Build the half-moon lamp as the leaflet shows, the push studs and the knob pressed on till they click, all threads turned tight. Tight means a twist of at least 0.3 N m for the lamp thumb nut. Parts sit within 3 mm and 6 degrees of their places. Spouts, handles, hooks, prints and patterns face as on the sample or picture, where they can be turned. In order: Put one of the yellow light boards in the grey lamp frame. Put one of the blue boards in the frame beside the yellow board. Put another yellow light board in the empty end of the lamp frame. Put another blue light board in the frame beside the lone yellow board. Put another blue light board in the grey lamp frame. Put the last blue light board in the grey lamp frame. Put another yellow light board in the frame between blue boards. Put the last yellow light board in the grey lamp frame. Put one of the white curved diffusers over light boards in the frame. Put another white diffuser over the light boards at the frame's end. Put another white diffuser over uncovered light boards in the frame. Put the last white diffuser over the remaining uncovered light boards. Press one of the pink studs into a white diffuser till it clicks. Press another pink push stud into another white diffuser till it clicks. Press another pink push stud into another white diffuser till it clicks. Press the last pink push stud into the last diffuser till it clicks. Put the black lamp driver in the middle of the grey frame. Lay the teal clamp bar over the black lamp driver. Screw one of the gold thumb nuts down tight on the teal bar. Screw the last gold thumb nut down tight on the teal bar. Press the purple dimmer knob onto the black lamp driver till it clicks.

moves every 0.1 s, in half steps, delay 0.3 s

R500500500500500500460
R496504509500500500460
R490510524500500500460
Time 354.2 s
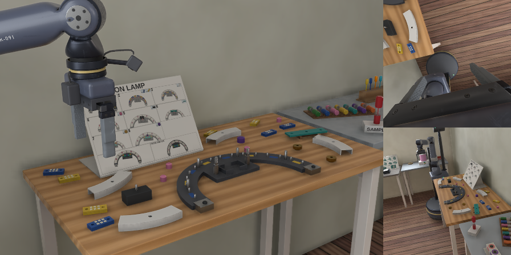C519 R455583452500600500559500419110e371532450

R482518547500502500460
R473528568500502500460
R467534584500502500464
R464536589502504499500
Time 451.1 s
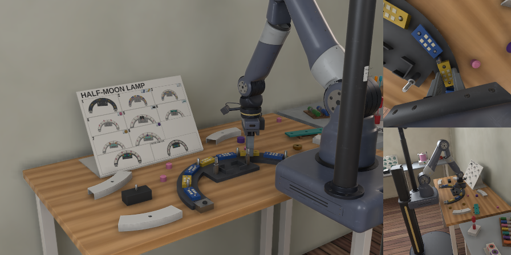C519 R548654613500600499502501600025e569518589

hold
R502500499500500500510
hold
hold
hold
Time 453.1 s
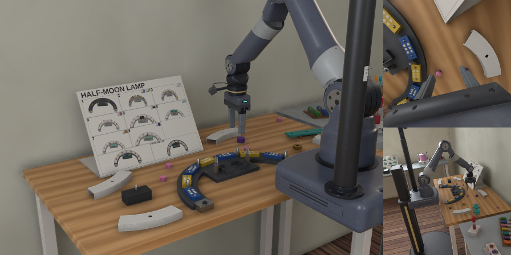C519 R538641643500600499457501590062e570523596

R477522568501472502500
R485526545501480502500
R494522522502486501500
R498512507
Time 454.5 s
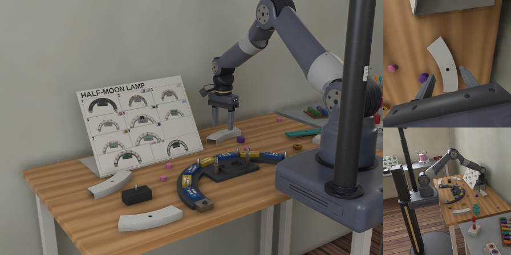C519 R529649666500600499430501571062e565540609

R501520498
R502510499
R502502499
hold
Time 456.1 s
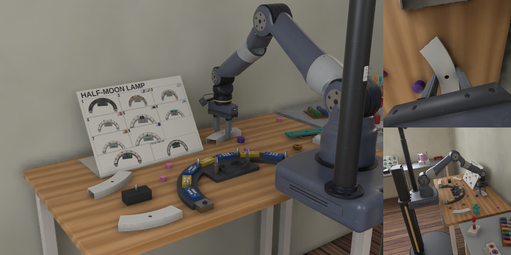C519 R529657666500600499430500572043e564544611

R501460498
R500430492500498500500
R499412482500496500500
R499416452500494500500
R498432424500494500500
R493460405500494500500
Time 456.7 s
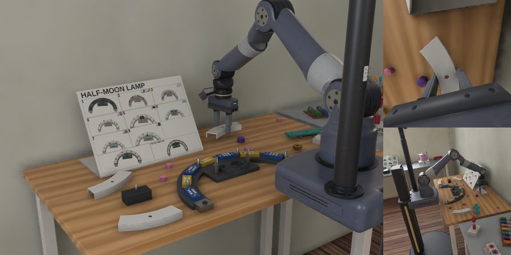C519 R529646665499600499430500571043e566536606

R486486394500492500500
R476496390498492501500
R471498394498494501500
R465498394500494500500
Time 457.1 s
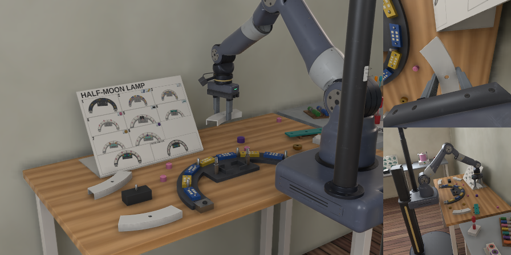C519 R528634648499600500426500568043e567522593

R459498397500494500500
R454498399498492501500
R454502399498492501500
R454506401500494500500
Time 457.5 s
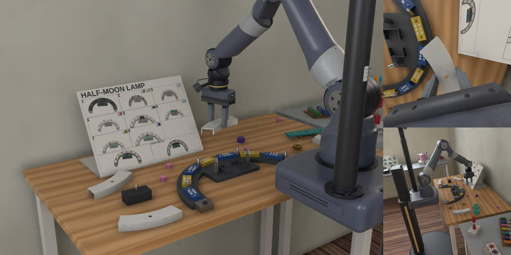C519 R520634624500600500423500564043e564516581

R455516404500494500500
R460536415498494501500
R469552434498494501500
R484552465
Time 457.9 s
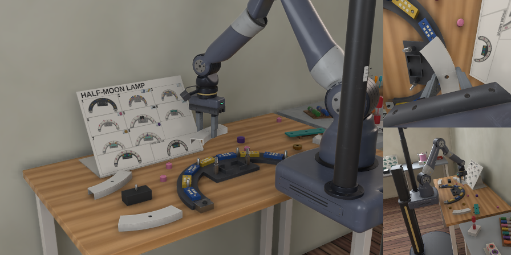C519 R510636602500600500420500560043e558515571

R497542488
R502522499
hold
R502498501
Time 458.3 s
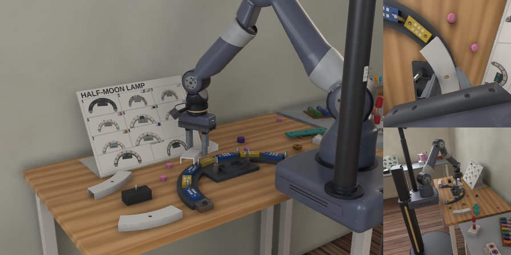C519 R504646590500600499418501557043e549520569

hold
hold
hold
R504500499
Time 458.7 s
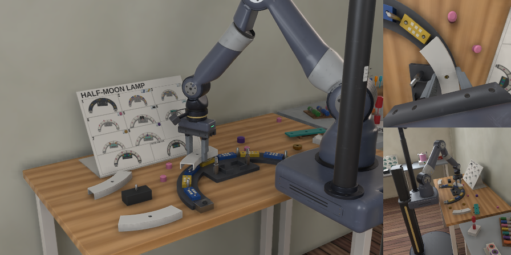C519 R504648590500600499418500557043e549521570

R508504498500498500500
R508506500
R506506500
R504508499
R502508499
R502508499
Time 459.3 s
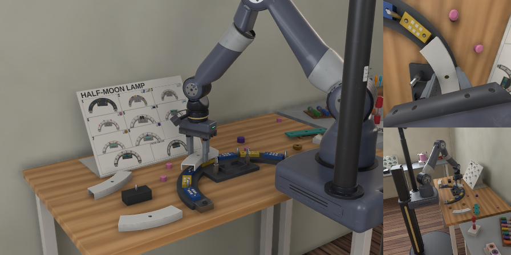C519 R505649590500600499417500556043e549521570

R502508499
R502508499
R502508499
R502508499
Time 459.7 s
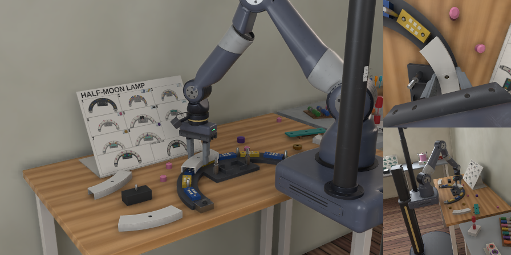C519 R505651590500600499417501556043e547523571

R502508499
R502504501
hold
R504500499
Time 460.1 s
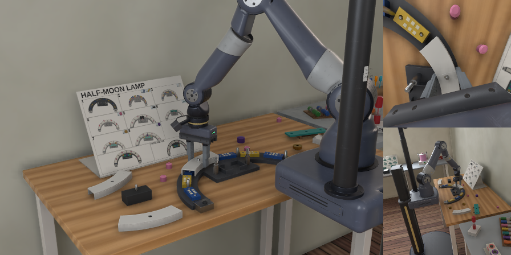C519 R505654590500600499417501556043e546524571

hold
hold
R502500499500500500510
hold
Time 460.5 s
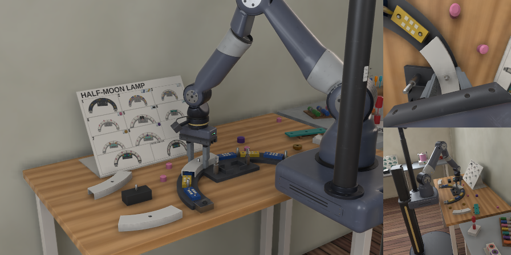C519 R505654590500600499417500556043e546524571

hold
hold
hold
hold
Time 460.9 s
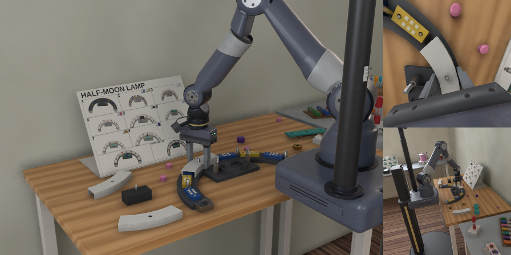C519 R505654590500600499417500556053e546524571

R502484501
R501466498501500502509
R494448479501506502500
R484442457500512500500
R473454433500516500500
R467474416498520501500
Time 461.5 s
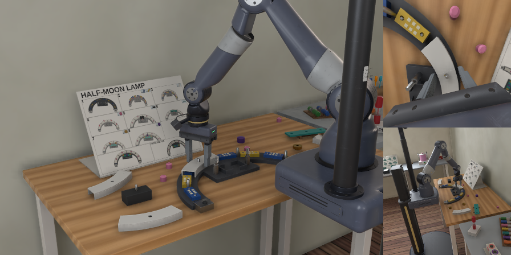C519 R505650590499600499418500557062e549520569

R464488408498520501500
R464496406500520500500
R463498404500520500500
R463498402498520501500
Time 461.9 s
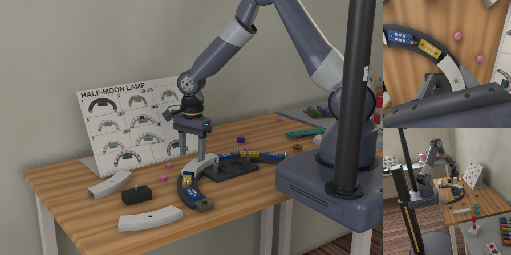C519 R498641574499600499426500567062e549517558

R463498404498520501500
R464500406500520500500
R461500405501520502500
R462500407499520502500
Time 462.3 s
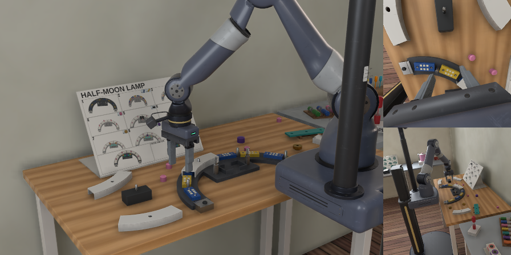C519 R490641552500600499437500578062e545519547

R464502406498520501500
R464504406498520501500
R466512412498518501500
R469520424500516500500
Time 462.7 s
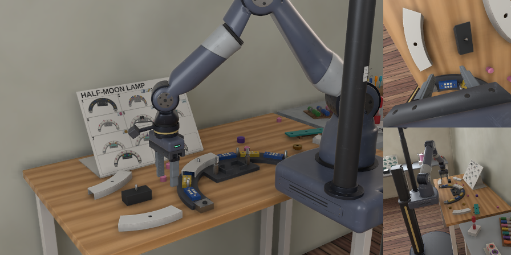C519 R482641531499600500450500587062e541523535

R479526448500512500500
R491526474499508502500
R498516492499504502500
hold
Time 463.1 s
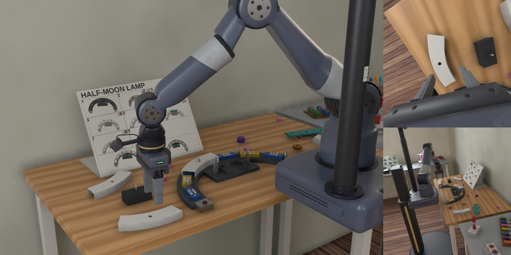C519 R474645513500600500462500592062e535530527

hold
hold
hold
R504506499
